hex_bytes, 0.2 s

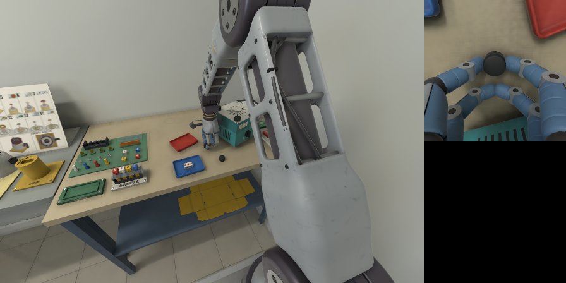R -11 488 586, 0 100 0, -32 0 95, 21, tips 19 -19 146, 18 18 146, -18 5 142, -18 -6 142. Base. Head -19 39. Camera 503, 0 63 78, 100 0 0

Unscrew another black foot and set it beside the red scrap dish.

800800800800800800F4380080080080D806803800800800800800800800800800800800
